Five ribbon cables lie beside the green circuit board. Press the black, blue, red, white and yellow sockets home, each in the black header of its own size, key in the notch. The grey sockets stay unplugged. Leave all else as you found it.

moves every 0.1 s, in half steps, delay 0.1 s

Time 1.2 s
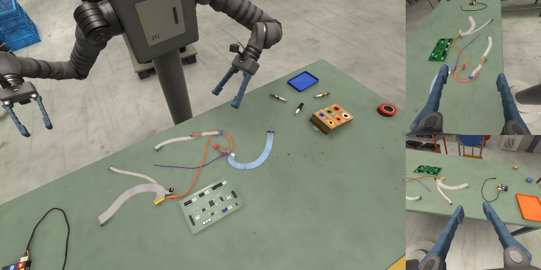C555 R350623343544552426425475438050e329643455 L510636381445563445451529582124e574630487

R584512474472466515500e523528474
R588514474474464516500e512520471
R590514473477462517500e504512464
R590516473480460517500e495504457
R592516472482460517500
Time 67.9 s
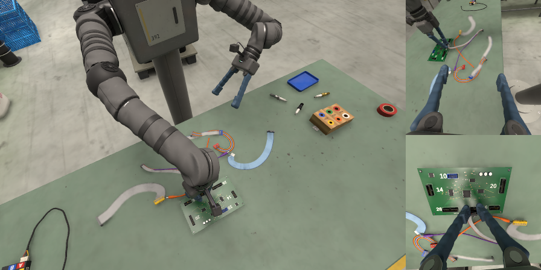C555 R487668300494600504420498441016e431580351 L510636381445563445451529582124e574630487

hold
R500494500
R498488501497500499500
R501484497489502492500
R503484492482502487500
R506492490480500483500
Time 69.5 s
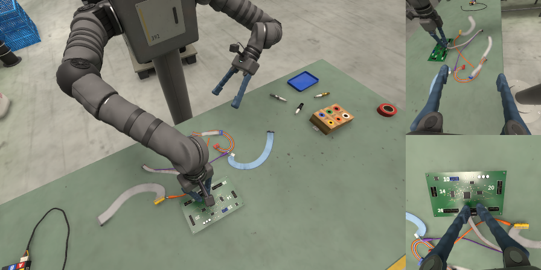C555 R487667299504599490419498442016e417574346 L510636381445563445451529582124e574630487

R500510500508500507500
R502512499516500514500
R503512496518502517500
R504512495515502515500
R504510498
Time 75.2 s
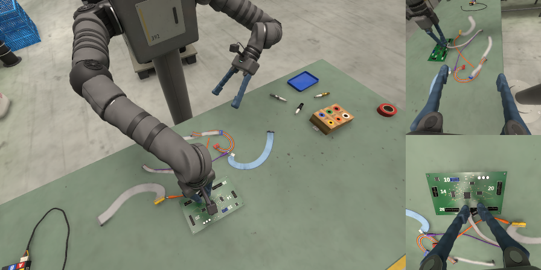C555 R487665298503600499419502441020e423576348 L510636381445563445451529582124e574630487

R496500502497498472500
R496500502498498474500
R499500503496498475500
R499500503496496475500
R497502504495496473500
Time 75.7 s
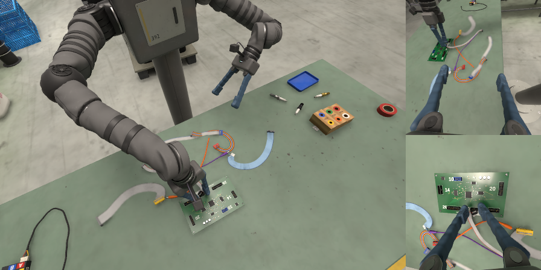C555 R487665298520598496422514439024e407576344 L510636381445563445451529582124e574630487

R496502502495496473500
R496502502497498472500
R498500501498496474500
R499500503496496475500
R497502504496496475500
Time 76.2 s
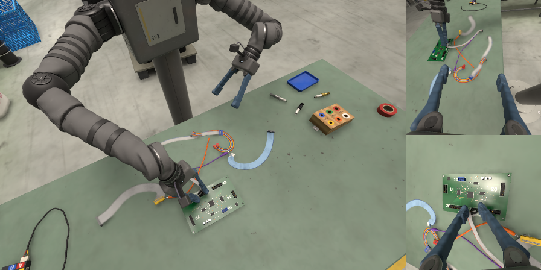C555 R486665299540591494428527436024e393579343 L510636381445563445451529582124e574630487

R497502504496498475500
R496502502497498481500
hold
hold
hold
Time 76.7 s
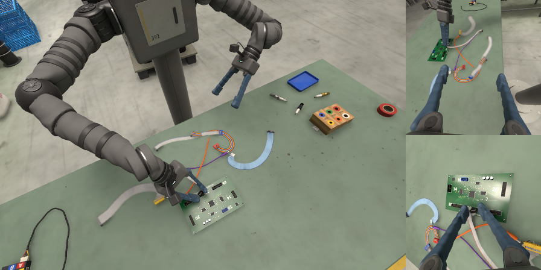C555 R486665300552585492433535434024e383584344 L510636381445563445451529582124e574630487

hold
R502500499494498501500
R504502498490494503487
hold
hold
hold
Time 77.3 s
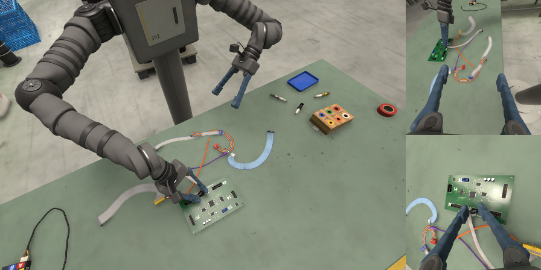C555 R487666299551585490435531431019e383583343 L510636381445563445451529582124e574630487

hold
hold
R500500500500500500494
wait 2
R498496501499504507500
R498492501501510515500
R501488502502516526500
R503488501504518529500
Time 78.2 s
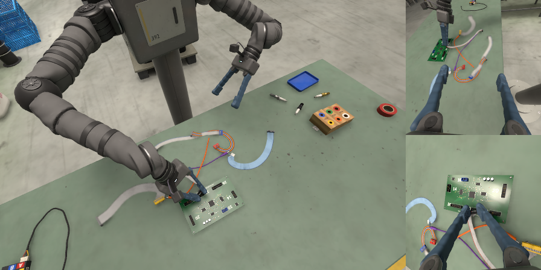C555 R486665299548587489432529432016e385582343 L510636381445563445451529582124e574630487

R502492499504520534500
R500496500504520534500
R503496501504520534500
R501498502503520535500
R500498500503518532500
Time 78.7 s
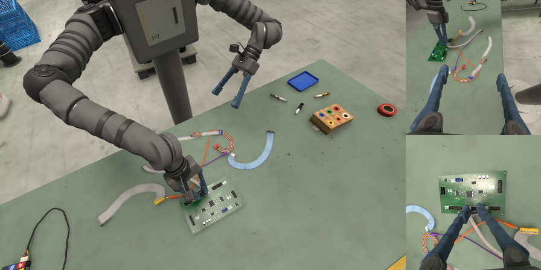C555 R487664300526596487419514444016e399574343 L510636381445563445451529582124e574630487

R501498502502516526500
R500498500502510517500
R498500501500506509500
hold
hold
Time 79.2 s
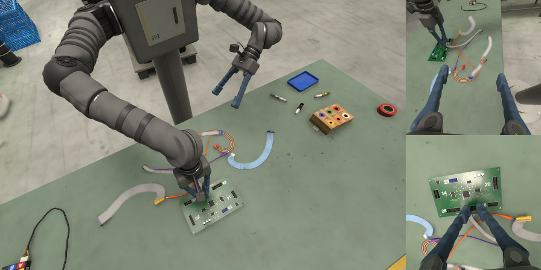C555 R487663300508599487412501452016e412571345 L510636381445563445451529582124e574630487

hold
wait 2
R501502497489500492500
R502504495478500484500e459484495
R503506494475498482500
R504508495478498484500
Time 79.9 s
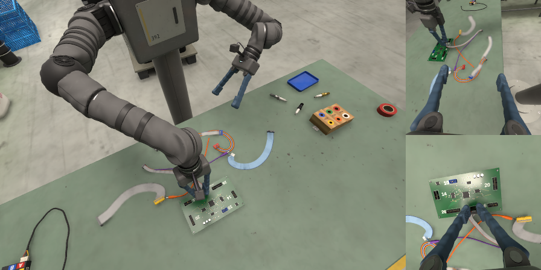C555 R487664299511598482412501453016e409570345 L510636381445563445451529582124e574630487

R504510498487498489500
R501512502494500494500
R497512506
R496510509
hold
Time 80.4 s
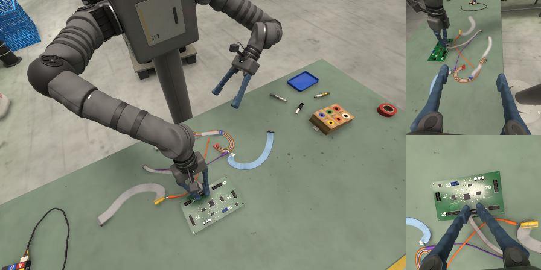C555 R487666299519594472412503452016e404569344 L510636381445563445451529582124e574630487

hold
R497504504
hold
hold
R501504502
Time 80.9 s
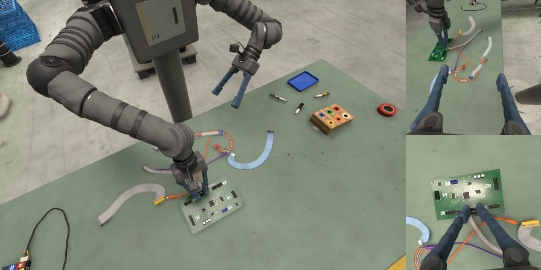C555 R487666300519594472412503452016e403569344 L510636381445563445451529582124e574630487

R501506502
hold
hold
hold
R502506499510500506500
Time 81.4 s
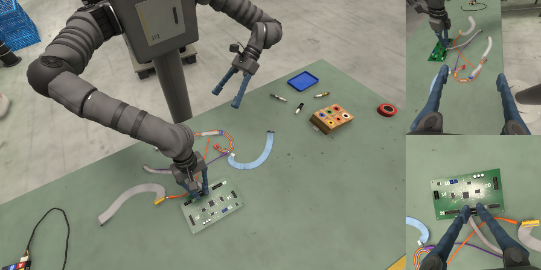C555 R486667300518594472412503452016e404569344 L510636381445563445451529582124e574630487

R503510496517498511500
R503512494520498512500
R505512493516498509500
R506510494
hold
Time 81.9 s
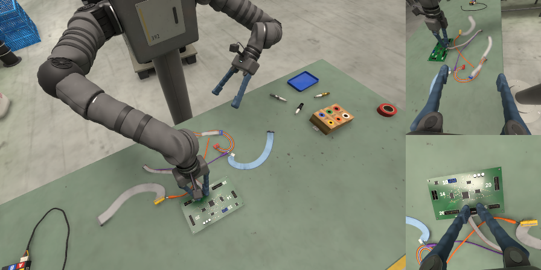C555 R487667299513598482412502452016e409572345 L510636381445563445451529582124e574630487

hold
hold
R501506497506500503500 L499502494504490498460
R501506497512500505500 L499504485505480497460
R501506497518500509500 L492508468509470495460
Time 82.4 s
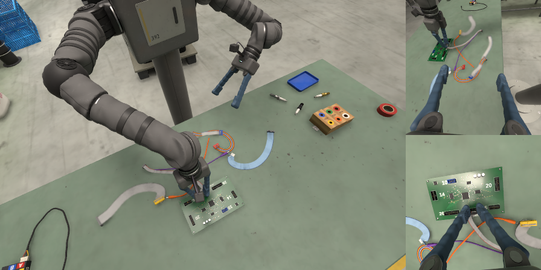C555 R487667299511598484412502452016e411572345 L510636381445563445451529582124e574630487

R502506499516500509500 L489514449512462496500
R501506497516500509500 L481518431514456497460
R502504499516500509500 L478520419515452499460
R501504497518500509500 L474522408513452502460
R502504499516500509500 L472526400511452503460
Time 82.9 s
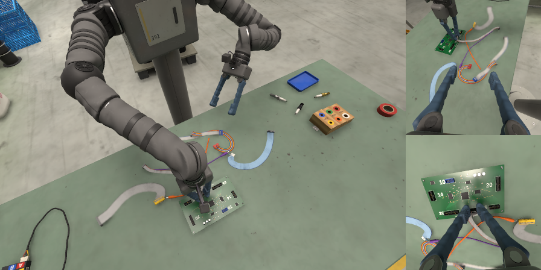C555 R487668299504600498412503452016e420576347 L507639370463569438431524568084e570631474

L470528392508452507500e457484394
L467530386506452508465e465464394
L467532382503452510500e470446396
R500502500 L466534380501454511500e473428397
R500502500502500499500 L468536379498454513500e473408397
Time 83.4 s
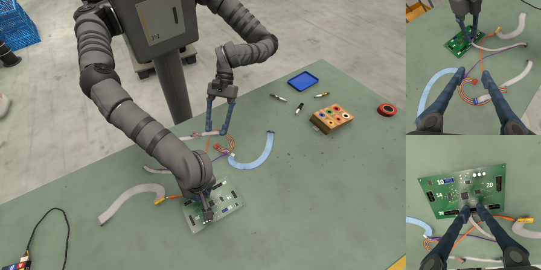C555 R487668299500600505412502452016e427580349 L501644349480572434412516544044e562627451

L471536380494454514500e468392397
L472538383490454515500e457384398
L476540386487454514500e440382398
L482542392484456513500e421380402
L487542403481458512500e404388408
